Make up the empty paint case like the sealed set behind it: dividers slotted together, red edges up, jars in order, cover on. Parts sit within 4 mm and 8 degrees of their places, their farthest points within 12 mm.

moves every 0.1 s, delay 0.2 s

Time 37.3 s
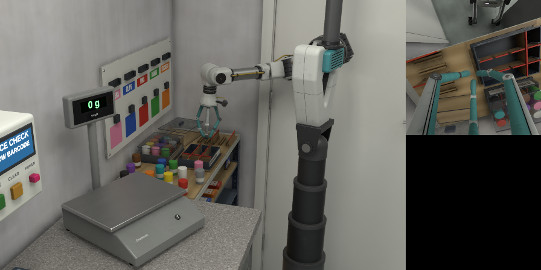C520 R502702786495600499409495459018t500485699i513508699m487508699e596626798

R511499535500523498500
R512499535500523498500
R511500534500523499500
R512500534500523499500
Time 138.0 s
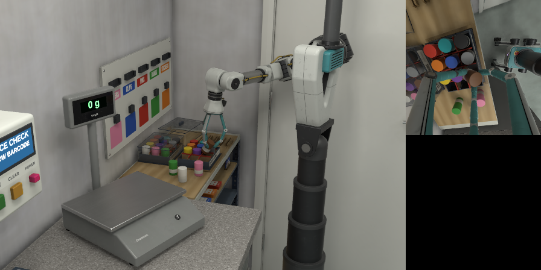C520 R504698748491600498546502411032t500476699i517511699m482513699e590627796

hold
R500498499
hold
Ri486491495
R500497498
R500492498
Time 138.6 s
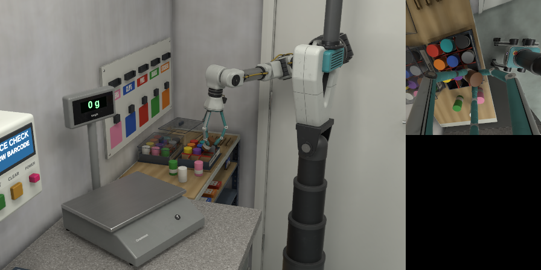C520 R505696748491600498546502411032t500477698i518511699m482514699e590625796

R500486503498502497500
R501480513496504492500
R502481528493506487500
R503487543491507485500
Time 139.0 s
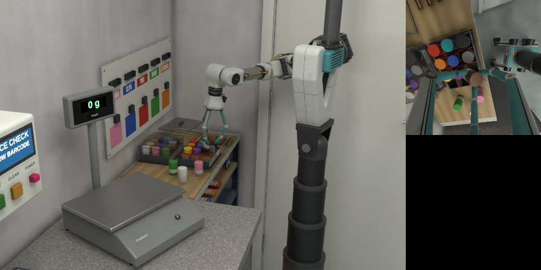C520 R505694748492600497546502411032t500477698i518511700m482514699e590624797

R505495554491508483500
R507501562491509483500
R508505564492508483500
R507507565493508483500
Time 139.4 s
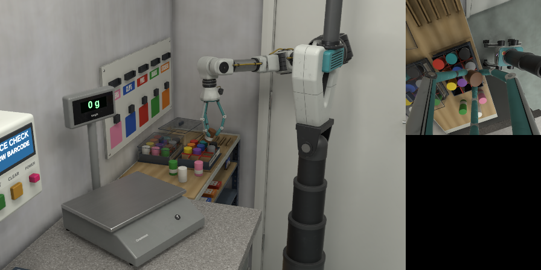C520 R507689760507599488538487408032t500477698i518511700m482514699e589619798

R507513560494507482500
R505523554494508482500
R504531540495507484500t500514496i487492496e461505479
R503536525497505488500e464509478
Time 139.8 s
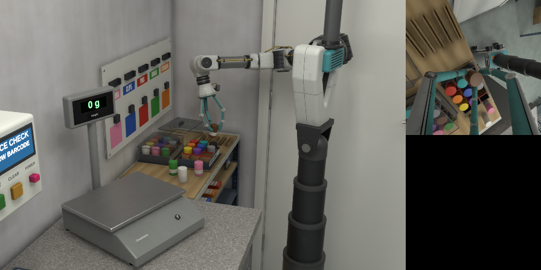C520 R510692781525594477525471408032t500477698i518511700m482514699e584617797

R502533510499503493500
R502525502
R501515499
hold
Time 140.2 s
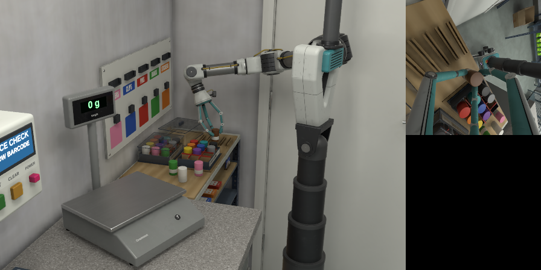C520 R512703792538587470513462408032t500477698i518511700m483515699e572620790

R500502499
hold
hold
hold
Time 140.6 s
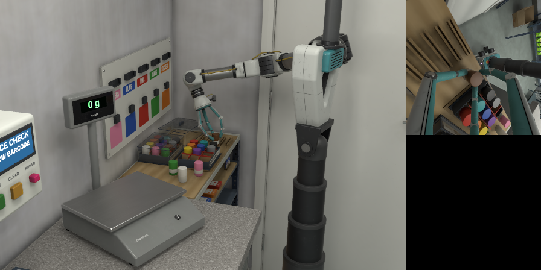C520 R512707792538587470513463408032t500477698i518511700m483515699e571621789

R500502498500500499500
R499505498500500498500
R499509498
R499509498
R500506498
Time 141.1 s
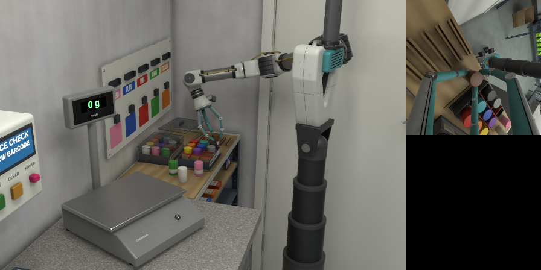C520 R512707792539587470513463408032t500477698i518511700m483515699e570622788

R501502498500500500500
hold
hold
hold
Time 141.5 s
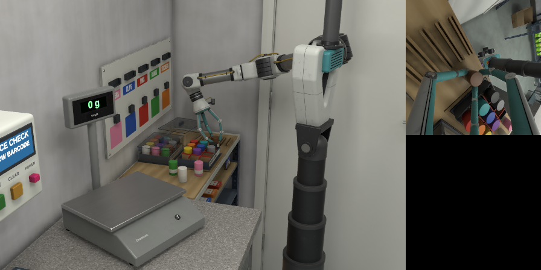C520 R512711792540587470512462408032t500477698i518511700m483515699e568623786

Rt500507498i493496498m507494498
Rt500501500i500500501m500500501
R501499499t500499500i501500500m499500500
Rt500498500i501500500m499501500
Rt500498500i501501499m499501499
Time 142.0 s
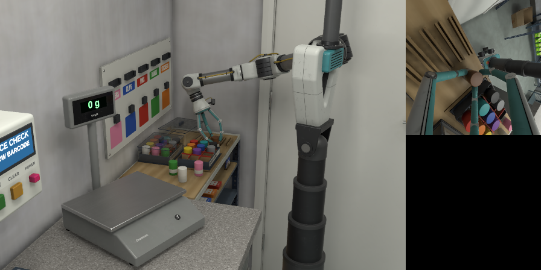C520 R512711792540586470512462408035t500476698i519512701m481516700e568623786

Rt500497500i502501500m498501500
Rt500491500i510506499m492503500
Rt500491501m490502501
Rt500494501m492501500
Ri503501500m496500500
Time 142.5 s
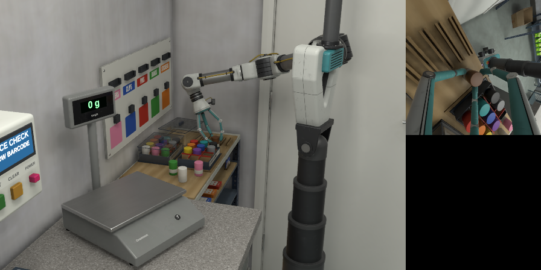C520 R512711792540586470512462408040t500473698i521513700m480517699e568623786

hold
Rm499500500
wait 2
R501498498501499502500
R501497497502497506500
R502495497504495510500
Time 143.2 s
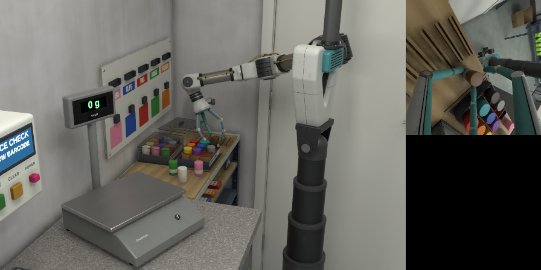C520 R512711792540586470512462408058t500465699i531518700m470518699e568623786

R503494496506493513500
R504493496507493514500
R503494495507492514500
R503494496507492514500
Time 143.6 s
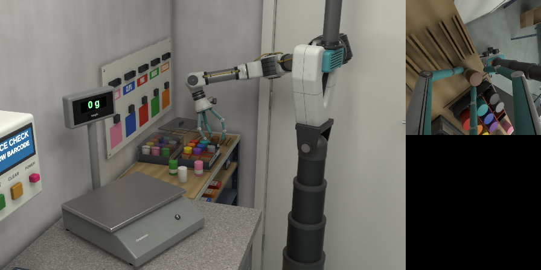C520 R512710792533591475520468407058t500465699i531518700m470518699e576623791

R503495496507492514500e534496515
R503494496508492514500
R503495495508492514500
R503494495508492514500
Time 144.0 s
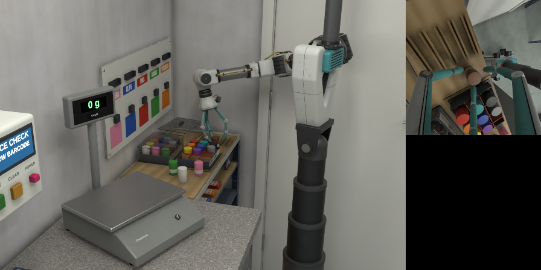C520 R511709792520597486533480408058t500465699i531518700m470518699e588622797

R503495496508492512500
R503496497507494509500
hold
hold
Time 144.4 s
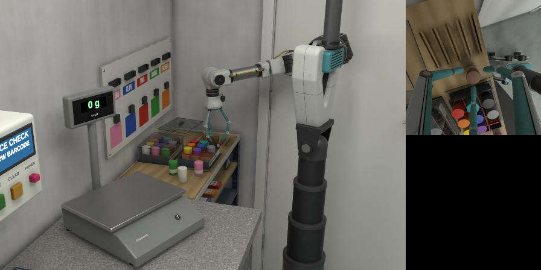C520 R511708792505600496543495410058t500465699i531518700m470518699e599621801

R500499498500500501500
hold
hold
R500500499t500502500i497499500m502498500
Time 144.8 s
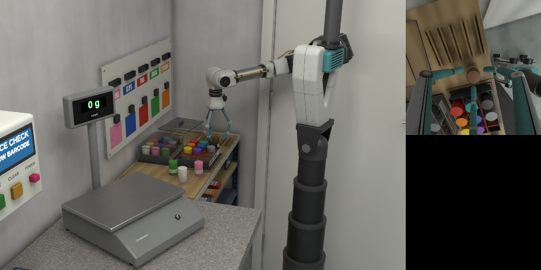C520 R511708792500600500546500411058t500465699i531518700m470518699e602621801

R500501499t500505500i496498500m504497500
Ri496498500
Rt500505500i496497500m504498500
Rt500505500i496497500m504498500
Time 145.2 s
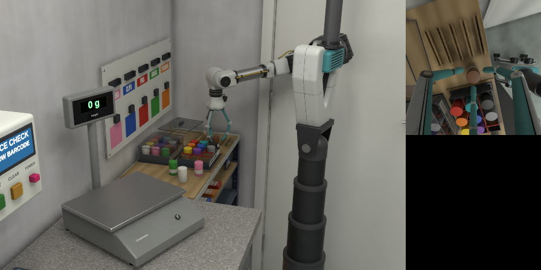C520 R511708792500600500546500411053t500467699i528517700m472517699e602622801

Rt500505500i496497500m504498500
Rt500505500i496498500m504497500
R501498498t500505500i496498500m504497500
R501494498t500504500i496498500m504498500
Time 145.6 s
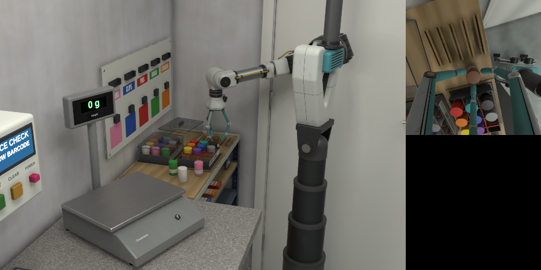C520 R511708792500600500546500411042t500473699i524514700m476514699e602622801

R501488498t500505500i496498500m504498500
R500477497t500499500i500499500m504498500
R499467494t500503499i495497498m504497499
R497457484t500509497i488493496m510494496
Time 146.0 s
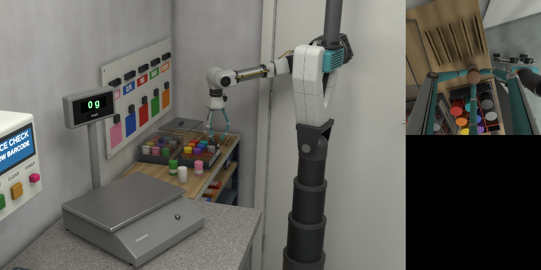C520 R512708792500600500546500411033t500478700i521512700m480512699e602621801

R494453472t500515495i481490493m515491494
R491457458m516491494
R489464447i482489494
R488470440i483488494m516491494e474494495
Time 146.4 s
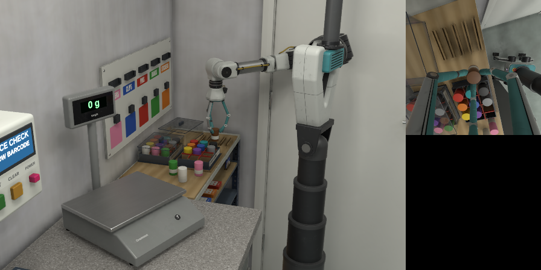C520 R511695788499600500546500411030t500479699i520512699m482510699e601617802

R488474438e471495493
R488478439
R488483442
R490499450
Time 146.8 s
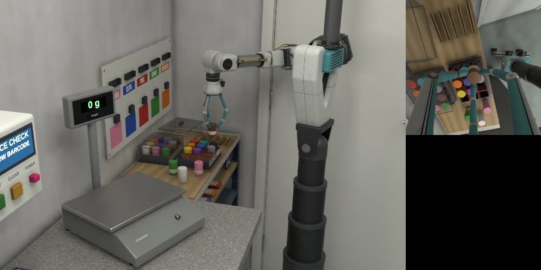C520 R507685772500600500546500411030t500480698i519512699m482511699e593615801

R492515460
R495530473
R498535484t500510498i485490495m513492496
R499530492t500508498i488491496m510493496
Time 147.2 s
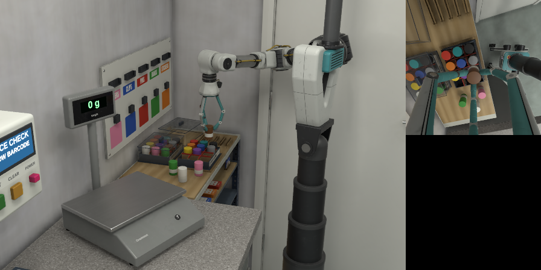C520 R503681754500600500546500411030t500480698i519512699m482511699e583617797

R501522496
R500511498m510494497
Ri488492496
hold
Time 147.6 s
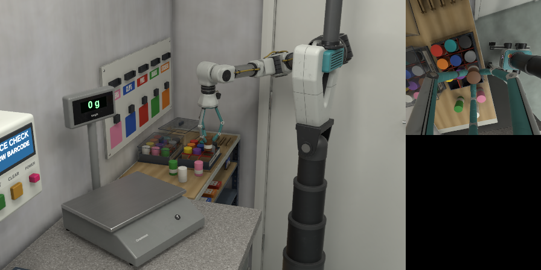C520 R502692749500600500546500411030t500479699i520511699m482510699e582622794

hold
R500502498
R500506498499500500500
R500513498
R500519499
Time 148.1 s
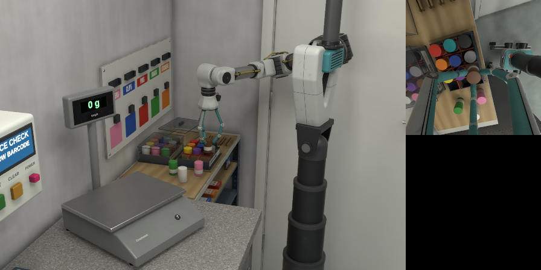C520 R502694749500600500546500411031t500479699i520511699m482510699e582623794

R500524499
R501525499
R501520498
R500514499
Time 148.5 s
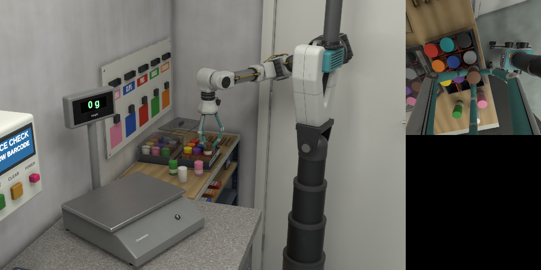C520 R502700749500600499546499411031t500479699i520511699m482510699e582626793

hold
hold
hold
hold
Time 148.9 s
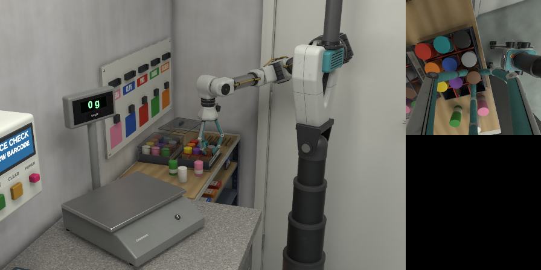C520 R502706749500600499546499411031t500479699i520511699m482510699e583629792

R501500498t500505499i494496498m506497498
Rt500499500i500500501m500500501
Ri501500500m499500500
Rt500498500i501501500m498501500
R500495499t500498500i502501500
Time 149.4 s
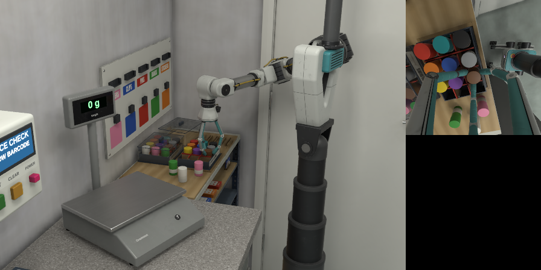C520 R502707748500600499546499411033t500477699i521512700m481511700e583629792

R500490499t500498500i502501500m498501500
R499482499500498500500t500495500i504502500m495503500
R497476499500495500500
R490476502500491500500
R482481505501487500500
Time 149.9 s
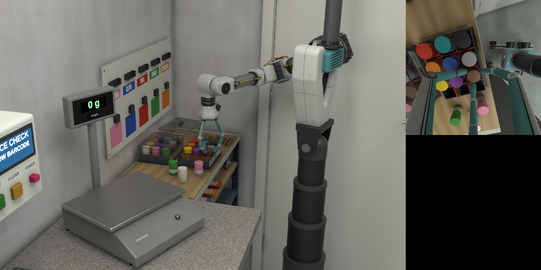C520 R502704748500600499546499411039t500474699i523513700m478512699e583628792

R476493507501485500500
R474503507501484500500
R479514506501487500500
R486519503501491500500
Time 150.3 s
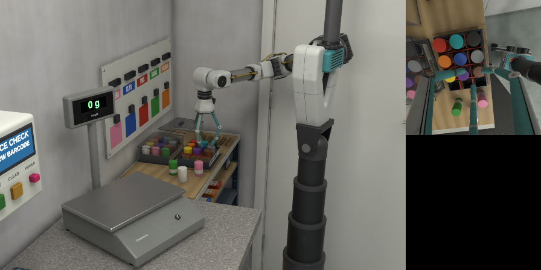C520 R497698750500600499557499418045t500471699i526515700m475514699e579624792

R494520501501495500500
R499516499
R500509499500499501500
hold
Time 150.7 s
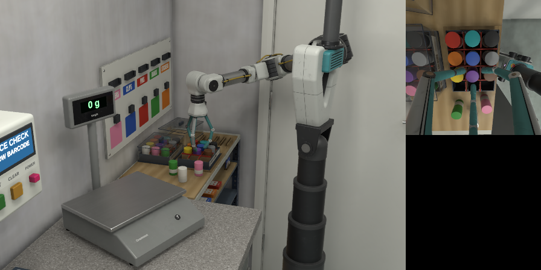C520 R492704752501600500567500426046t500471699i526515700m475514699e575625790

hold
hold
Rt500502500i497499500m502499500
Rt500504500i495497500m504498500
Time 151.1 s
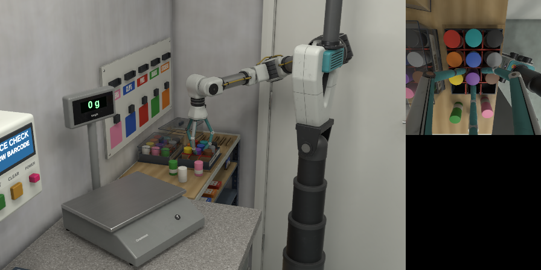C520 R491706752500600500568500427046t500471699i526515700m475514699e575626789

Rt500504500
Rt500504500i495497500m504498500
Rt500504500i495497500m504498500
Rt500504500i495497500m504498500
Rt500499500i499499500m501499500
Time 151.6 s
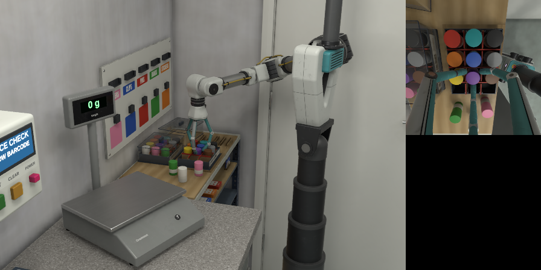C520 R491706752500600500568500427037t500475699i521512700m478513699e575626789

Rt500505498i493496497m507495497
Rt500510497i486492495m514492495
Rt500515496i482490493m518490494
Rt500514496
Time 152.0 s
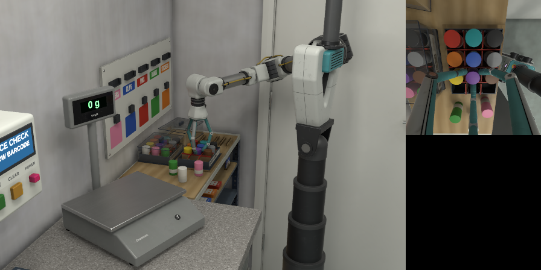C520 R491706752500600500568500427033t500477699i518510700m479512700e575626789

Rt500511497i486492495m514491495
Rt500508498i488494496m512492496
R500498498
R500497498
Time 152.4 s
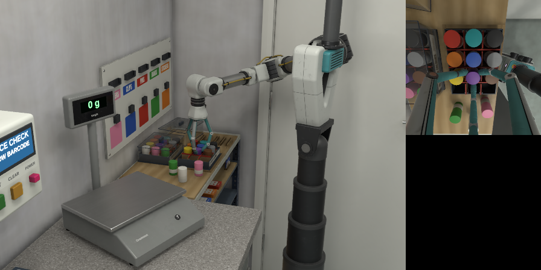C520 R491706752500600500568500427030t500478699i517510699m480512699e575626789

hold
R500498499
hold
hold
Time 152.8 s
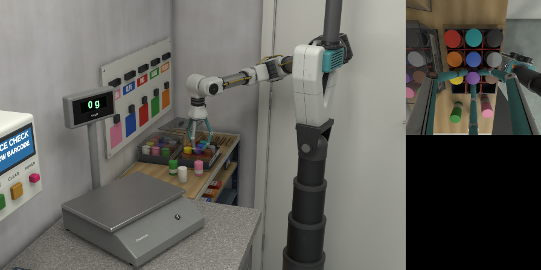C520 R491706752500600500568500427031t500478699i517510699m480512699e575626789

R502499499
R504499499
hold
hold
hold
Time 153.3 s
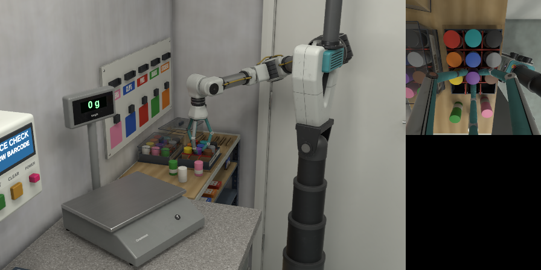C520 R492706752500600500568500427031t500478699i517510699m480512699e576626790

hold
Rt500504499i494497498m506496498
Rt500501500i500500501m500500501
Rt500499500i501500500m499500500
Rt500498500i501501500m499501500
R500495499t500498500i501501499m499501499
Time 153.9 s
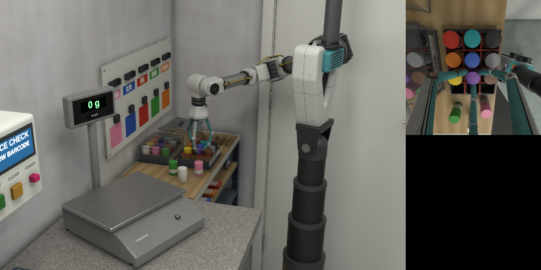C520 R492706752500600500568500427032t500477699i518510700m479512699e576626790

R500491499t500497500i502501500m498501500
R499483499500497500500t500496500i506503500m496502500
R496479500500494500500i506503500e495486503
R488480501500488500500t500498500m498501500
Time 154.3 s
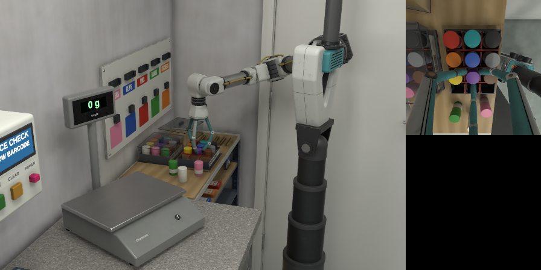C520 R492705752500600500568500427037t500475699i520512699m478513699e576626790

R480487502500484500500
R474494503500480500500t500499500
R474501503500480500500
R479509503501483500500
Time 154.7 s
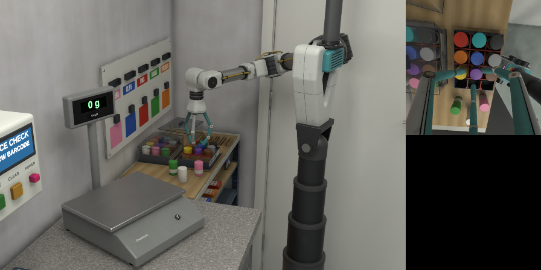C520 R490700753500600500574500432045t500471699i525514700m475515699e573621790

R487517502501487500500
R494519500
R498516499
R500508499
